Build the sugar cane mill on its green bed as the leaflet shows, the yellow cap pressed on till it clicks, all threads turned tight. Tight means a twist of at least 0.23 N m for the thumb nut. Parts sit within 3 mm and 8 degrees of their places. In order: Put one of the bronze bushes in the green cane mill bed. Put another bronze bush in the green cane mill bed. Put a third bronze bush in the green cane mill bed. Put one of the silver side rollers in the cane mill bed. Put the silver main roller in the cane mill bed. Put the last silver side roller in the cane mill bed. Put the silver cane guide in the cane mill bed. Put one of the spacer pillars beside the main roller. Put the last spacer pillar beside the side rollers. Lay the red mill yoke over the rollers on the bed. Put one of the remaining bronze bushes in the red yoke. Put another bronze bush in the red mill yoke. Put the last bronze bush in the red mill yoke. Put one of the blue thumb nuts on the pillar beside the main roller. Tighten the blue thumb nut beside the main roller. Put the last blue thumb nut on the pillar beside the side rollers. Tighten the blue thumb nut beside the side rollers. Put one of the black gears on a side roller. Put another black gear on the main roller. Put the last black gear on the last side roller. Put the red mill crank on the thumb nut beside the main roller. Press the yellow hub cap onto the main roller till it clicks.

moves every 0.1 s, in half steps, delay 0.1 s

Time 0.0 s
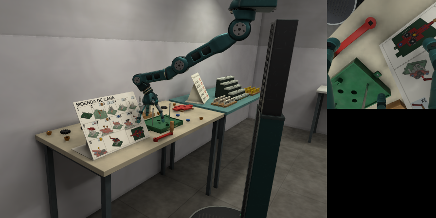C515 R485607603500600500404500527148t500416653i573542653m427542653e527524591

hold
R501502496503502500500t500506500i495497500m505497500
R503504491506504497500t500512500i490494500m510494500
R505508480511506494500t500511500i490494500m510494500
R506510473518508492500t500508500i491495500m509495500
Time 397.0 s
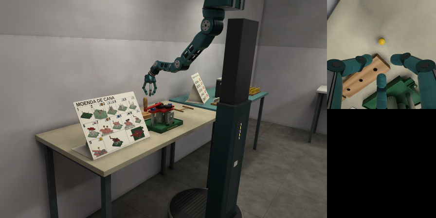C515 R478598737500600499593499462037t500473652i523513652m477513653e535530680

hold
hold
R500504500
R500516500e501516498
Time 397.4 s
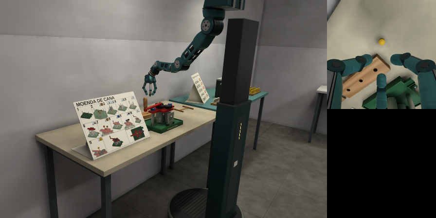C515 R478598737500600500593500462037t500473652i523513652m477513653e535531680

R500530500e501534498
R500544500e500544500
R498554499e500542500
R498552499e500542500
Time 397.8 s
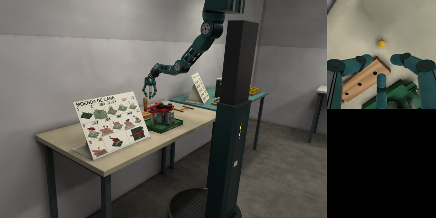C515 R478604737500600500593500462037t500473652i523513652m477513653e535536680

R500546500e500544500
R499542502e500544500
R500546500e500546500
R500544500e501546498
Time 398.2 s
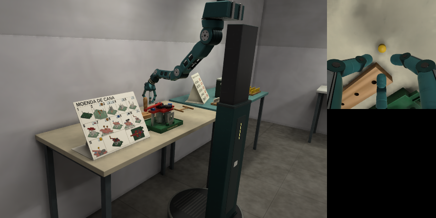C515 R477615737500600500593500462037t500473652i523513652m477513653e534545680

R500538500e503546499
R500526500e503542497
hold
hold
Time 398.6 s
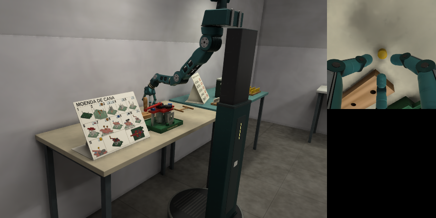C515 R477623737500600500593500462037t500473652i523513652m477513653e535555680

hold
hold
hold
R501514503500502500500t500501500
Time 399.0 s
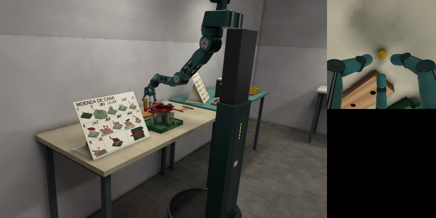C515 R478623737500600500593500462037t500473652i523513652m477513653e535556680

R503528505
R501538503
R499542502
R500534500
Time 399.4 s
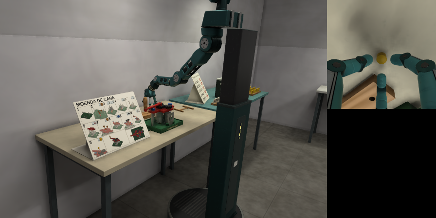C515 R478627738500600500592500462036t500474652i523513652m477513653e534554681

R500520500
R502510501
hold
R500500500
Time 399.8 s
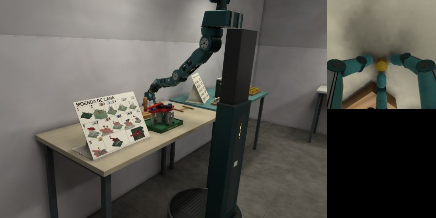C515 R478633738500600500592500462036t500474652i523513652m477513653e532551683

hold
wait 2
Rt500505500i495497500m505497500
R498500499500498500500t500511500i491495500m510494500
Rt500512500i490494500m511494500
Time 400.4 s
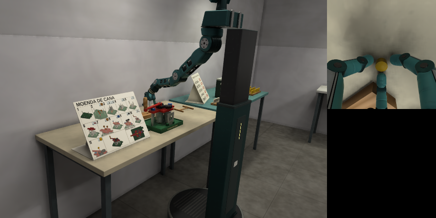C515 R478633738500600500592500462031t500477652i521512652m479512653e533552683

Rt500504499i495497498m506497498
Rt500513493i482490490m517490489
Rt500523486i471483479m529483478
Rt500527482i466480472m533481472
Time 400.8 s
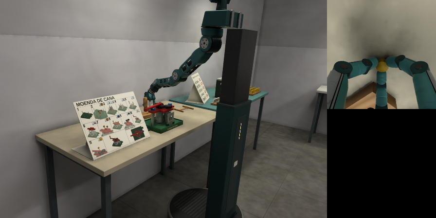C515 R478633738500600500593500462016t500484652i515509652m486508651e532551683

Rt500527482i465480471m533481472
R500494500
R501486498m533481473
R503472484500496500500
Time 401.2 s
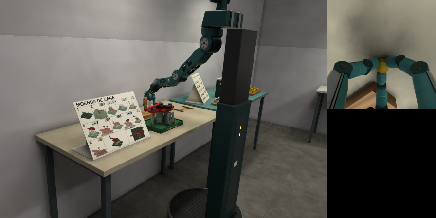C515 R478632738500600500593500462014t500486651i515509651m487508651e532551683

R506462466500494500500
R512450447500492500500
R517442434500492500500
R519442424500490500500
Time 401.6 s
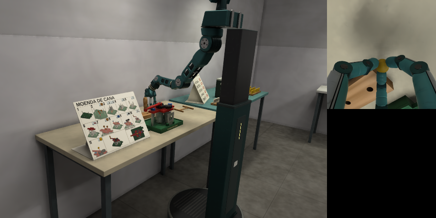C515 R479625732500600500594501466014t500486651i515509651m487508651e538561675

R519444420498488499500
R519444418498486499500
R519446418498486499500
R520448416498488499500t500526483i465479470
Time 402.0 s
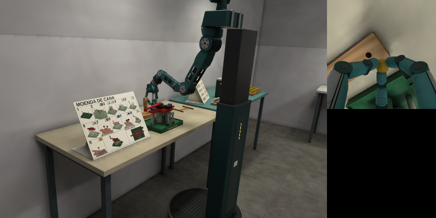C515 R484611713499600501597502475014t500486651i515509651m487508651e545570663

R518446416498488499500
R518446416498488499500
R518448416498488499500
R520448416498486499500
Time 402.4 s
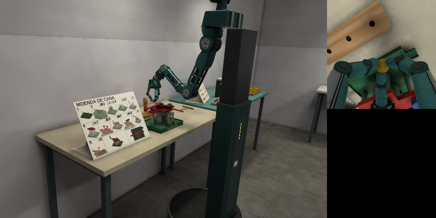C515 R488599695498600501599502483014t500486651i515509651m487508651e549574654

R520448416498486499500
R518448416498486499500
R518450416498486499500
R518452416498486499500
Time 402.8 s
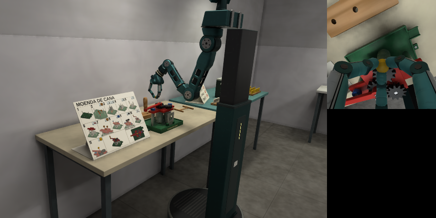C515 R492588677497600501600503493014t500486651i515509651m487508651e551576648

R519454414498488499500
R517466417498488499500
R519480426498488499500
R519500453499492496500
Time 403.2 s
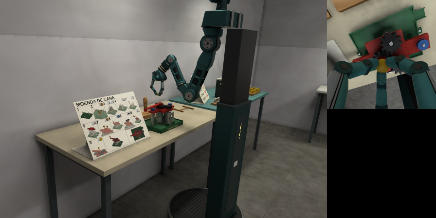C515 R497580660497600501600503502014t500486651i515509651m487508651e550576644

R519514481498496493500
R511514497
Ri465479470m533482474
R500500500
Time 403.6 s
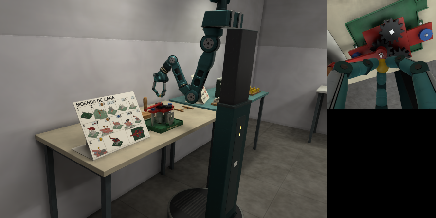C515 R500582656500600500600500505014t500486651i515509651m487508651e553577641

hold
hold
R498510499
R496522499
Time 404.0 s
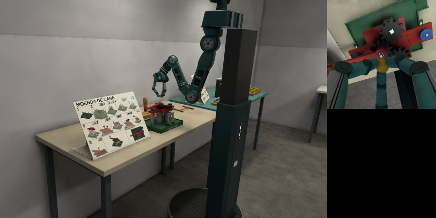C515 R500582656500600500600500505014t500486651i515509651m487508651e553577641

R499538497
R499544497
R501530498
R500512500
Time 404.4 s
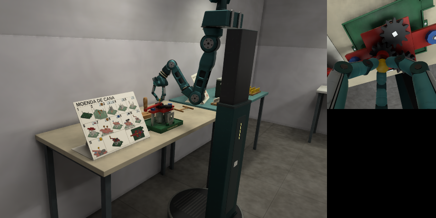C515 R500589655500600500600500505014t500486651i515509651m487508651e559579639

hold
hold
hold
Ri465479469m533482474
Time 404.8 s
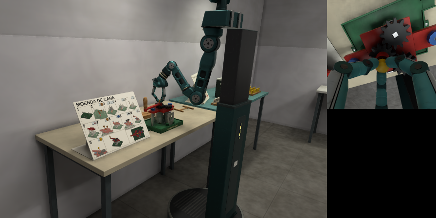C515 R500590655500600500600500505014t500486651i515509651m487508651e560579638

R500498500i465479469m533482474
R498498499i465479469m533482474
R498498499i465479469m533482474
Ri465479469m533483474
Ri465479469m533483474
Ri465479469m533483474
R500504500i465479469m533483474
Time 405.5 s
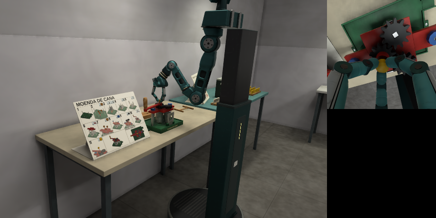C515 R499590655500600500600500505014t500486651i515509651m487508651e560579638

R500514500i465479469m533483474
R500518500i465479469m533483474
R500516500i465479469m533483474
R500516500501500498500i465479470m533483474
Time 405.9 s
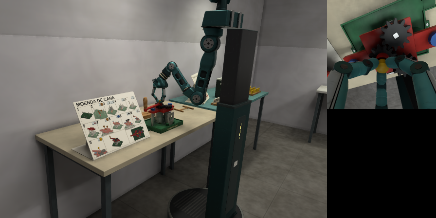C515 R500591655500600500600500505014t500486651i514508651m487508651e561579638

Ri466479471m533483475
Ri466479471m533483474
Ri466479471m533483474
Ri466479471m533483475
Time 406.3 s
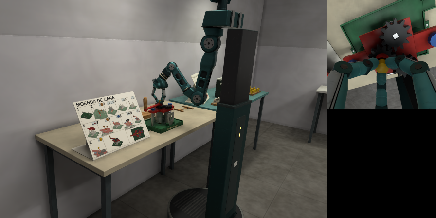C515 R500592656500600501600500505014t500486650i514508650m487508651e562579637

R501510498i466479471m533483475
R501506498i466479471m533483474
R498500499i466479471m533483475
R498496499i466479471m533483475
R500494500m533482474
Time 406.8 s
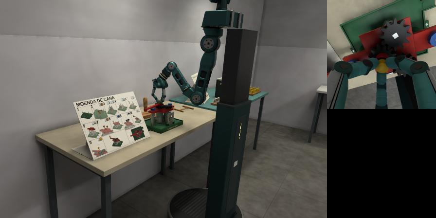C515 R500592655501600500600499505014t500486651i514508651m487508651e561579638

Ri465479471m534482474
Ri465479470m534482474
Ri465479470m534482474
Ri465479470m534482474
Rt500514493i480488488m519490489
R500498500t500501500i499500500m501500500
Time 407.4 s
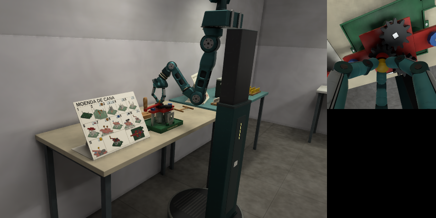C515 R500591655501600500600499505014t500486651i515508651m487508652e561579638

Rt500499500i501500500m499500500
Rt500499499m499501499
R496494499499500502500t500499499i501500499m499501499
R492482498501498504500t500498499i501501499m498501499
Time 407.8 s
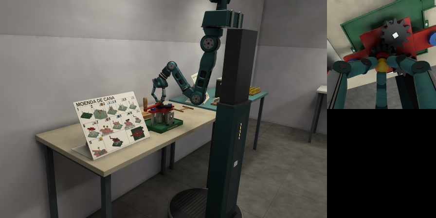C515 R500591655500600500600500505020t500483651i517510652m484509652e561579638

R485464493500496506500t500491501i507504500m491505500
R476448490499492510500t500488501i510506500m489506500
R468436488500490513500t500490501i508504501m492505501
R466434487500490513500
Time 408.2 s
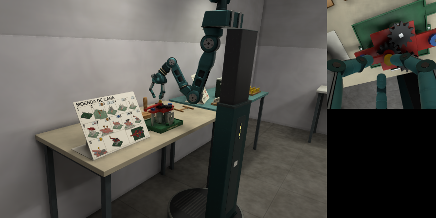C515 R495582654494600500599506509039t500473652i525514652m476514652e555578640

R464436489498490512500t500498501
R461438490498490514500
R467452492498492512500
R483476493498496506500
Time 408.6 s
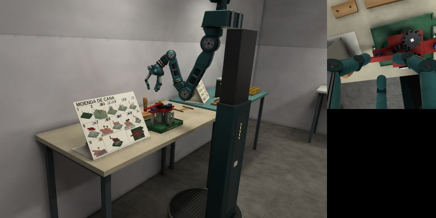C515 R487569651484599499597516516044t500470653i527515652m474515652e543574644

R495492496
R499498497
hold
hold
hold
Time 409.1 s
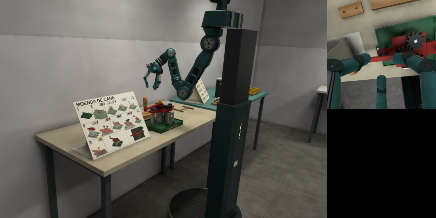C515 R486567651483598498597517517044t500470653i527515652m474515652e539572645

hold
hold
R502502501
hold
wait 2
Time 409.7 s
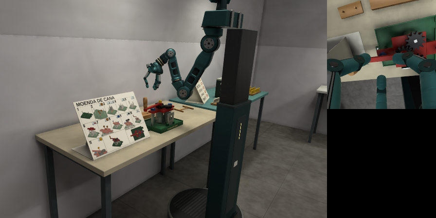C515 R486567651483598498597517517044t500470653i527515652m474515652e540573645

hold
hold
hold
hold
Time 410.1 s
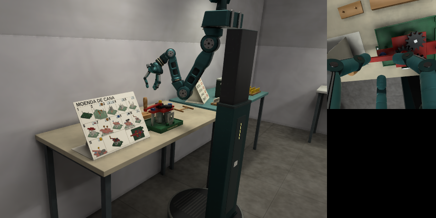C515 R486567651483598498597517517044t500470653i527515652m474515652e540573645

hold
hold
hold
hold
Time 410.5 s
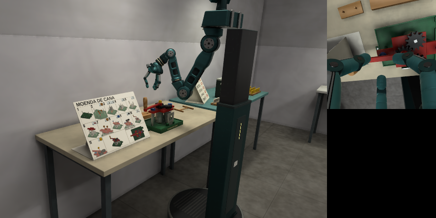C515 R486567651483598498597517517044t500470653i527515652m474515652e540573645

done
